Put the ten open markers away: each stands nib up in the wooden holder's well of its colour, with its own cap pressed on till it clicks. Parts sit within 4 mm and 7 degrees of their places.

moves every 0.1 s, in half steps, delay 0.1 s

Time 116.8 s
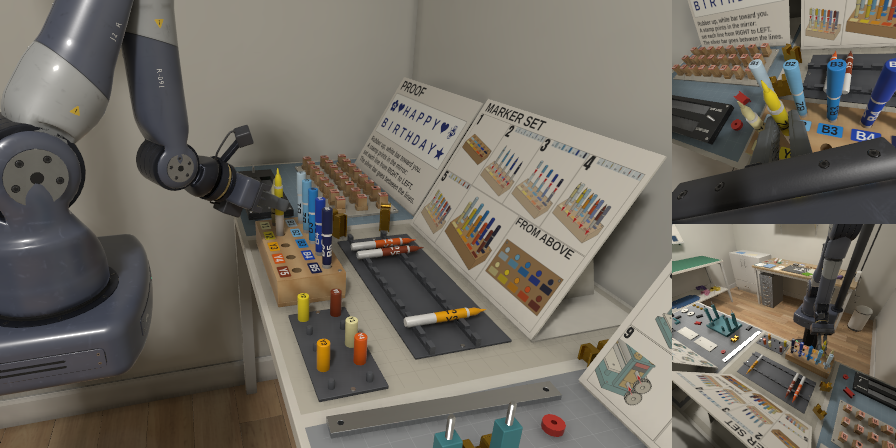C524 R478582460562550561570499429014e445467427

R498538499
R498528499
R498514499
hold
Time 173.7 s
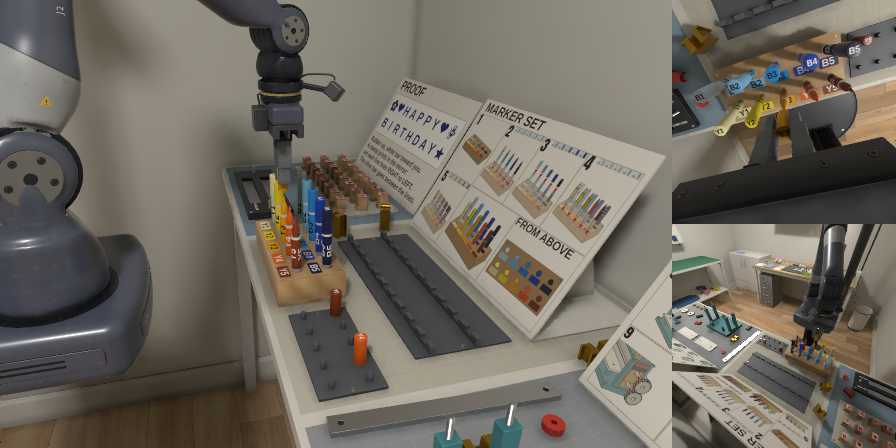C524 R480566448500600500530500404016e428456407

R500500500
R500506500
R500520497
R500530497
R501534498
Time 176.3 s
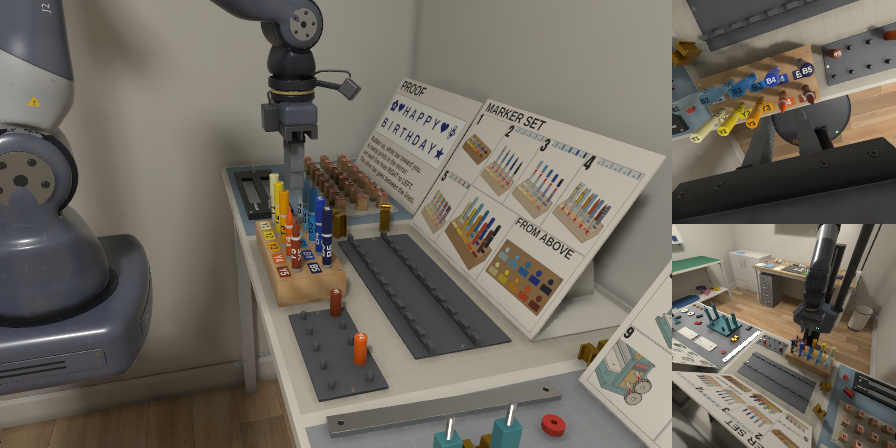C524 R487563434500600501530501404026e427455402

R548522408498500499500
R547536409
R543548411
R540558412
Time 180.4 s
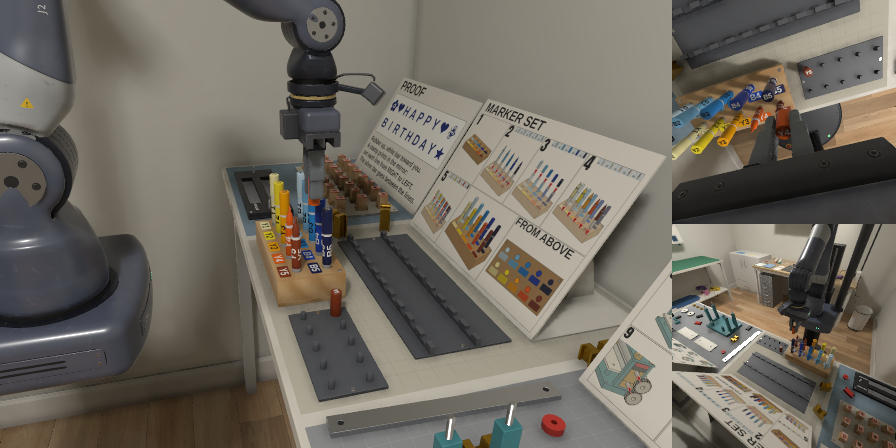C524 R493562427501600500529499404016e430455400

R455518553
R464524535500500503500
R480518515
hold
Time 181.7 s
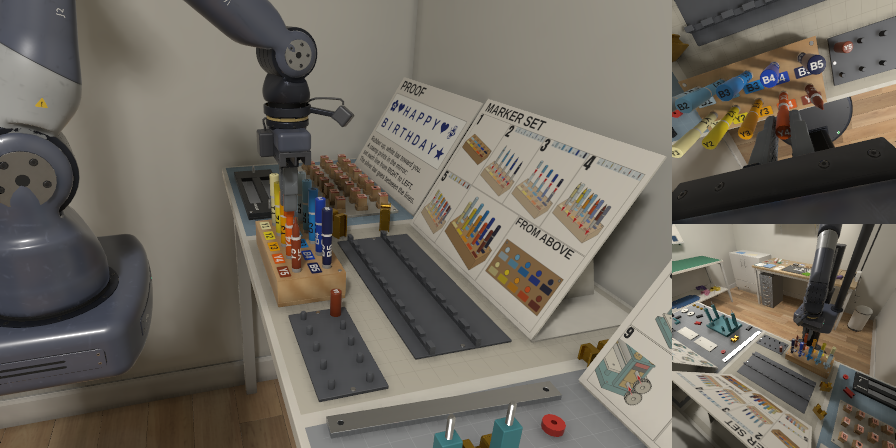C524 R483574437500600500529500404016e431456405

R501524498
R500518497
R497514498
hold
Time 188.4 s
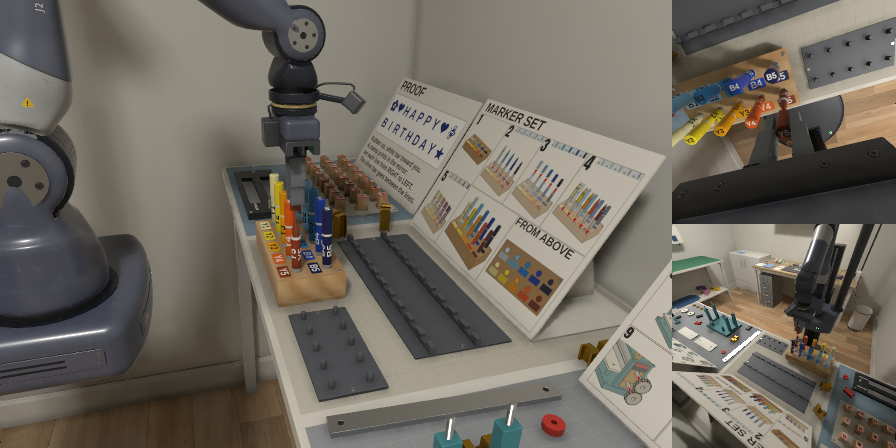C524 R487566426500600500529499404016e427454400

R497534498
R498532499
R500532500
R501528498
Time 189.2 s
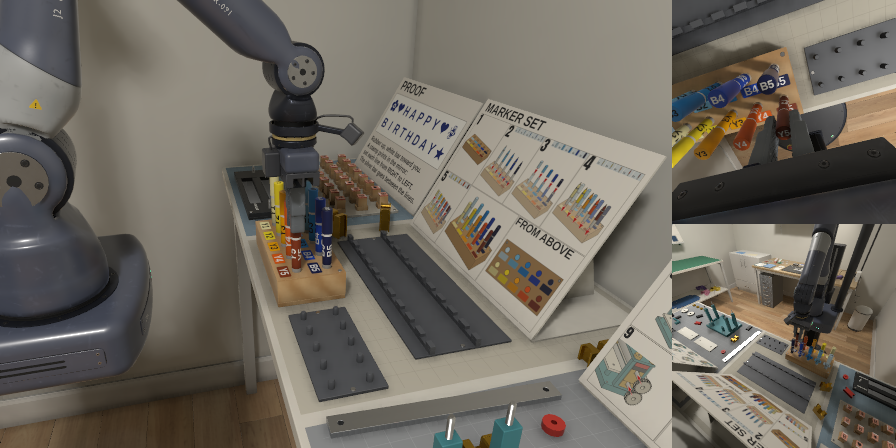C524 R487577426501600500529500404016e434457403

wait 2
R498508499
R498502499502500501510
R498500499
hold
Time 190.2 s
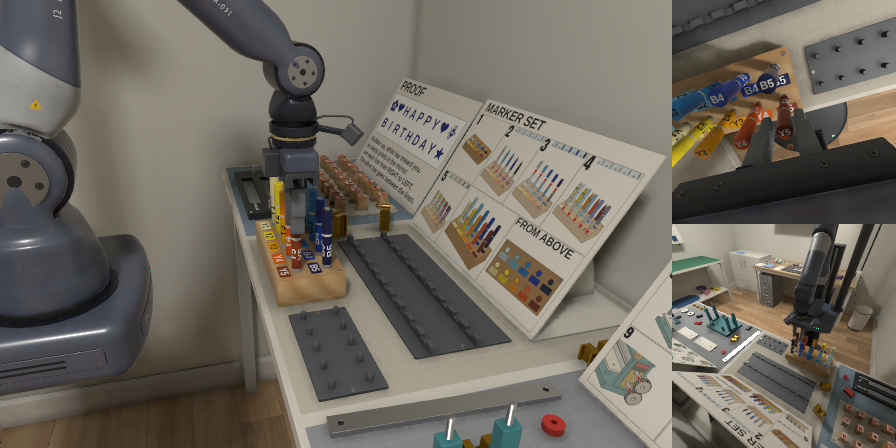C524 R487577426500600500529500404026e434457403

R500428490
R501408483
R497400478
R496404473
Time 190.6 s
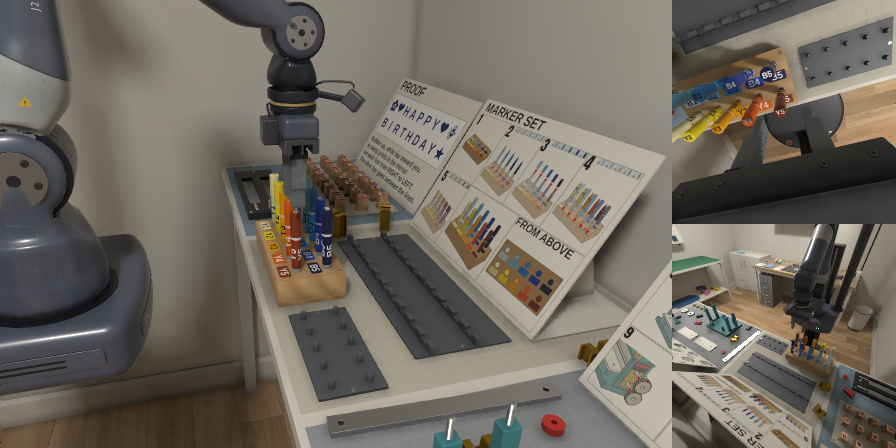C524 R487562424500600500529500404047e424454398

R496422476
R498444483
R500472490
R501492496
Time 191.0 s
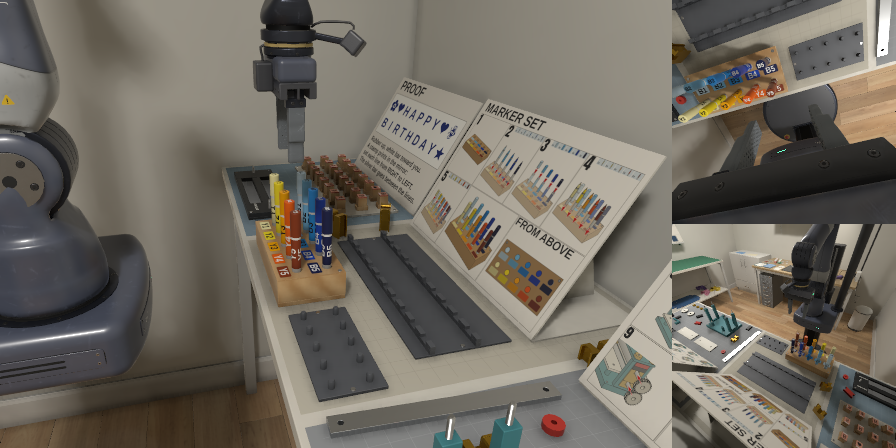C524 R486545420500600500529500404060e413452393

hold
hold
hold
hold
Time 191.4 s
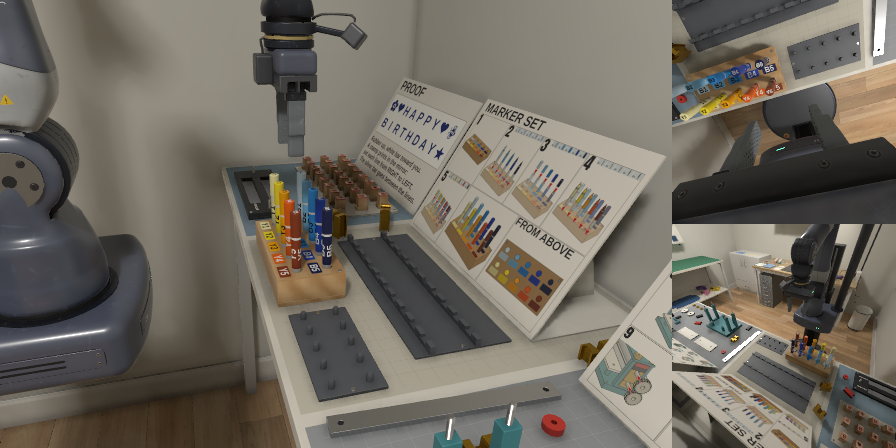C524 R486544420500600500529500404060e413452393

hold
hold
hold
hold
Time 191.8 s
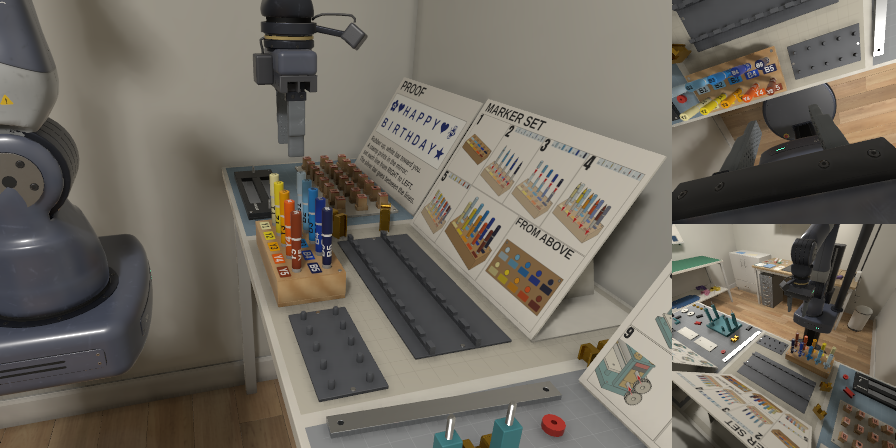C524 R486544420500600500529500404060e413452393

hold
hold
hold
hold
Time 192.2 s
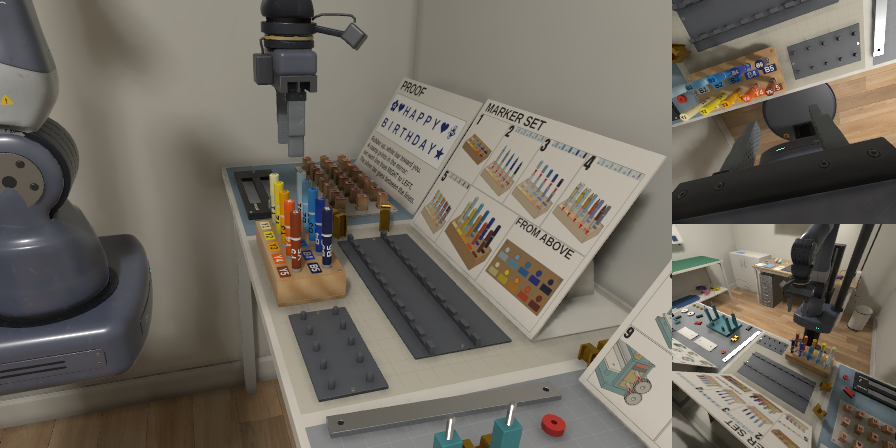C524 R486544420500600500529500404060e413452393

hold
hold
hold
hold
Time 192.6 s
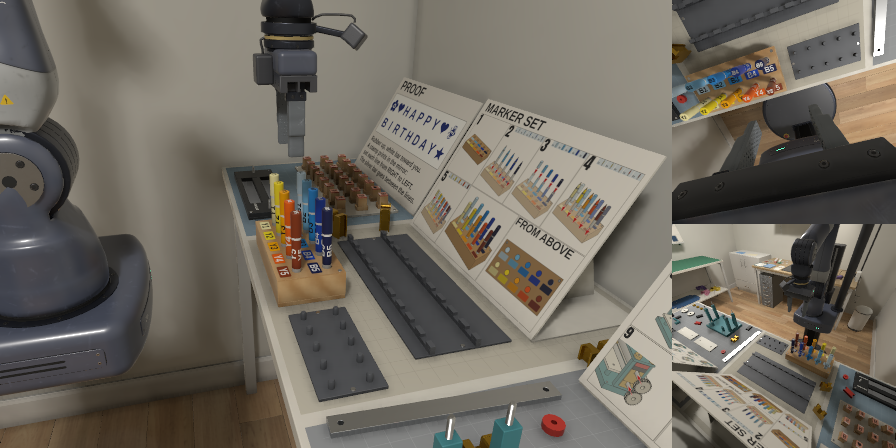C524 R486544420500600500529500404060e413452393

done
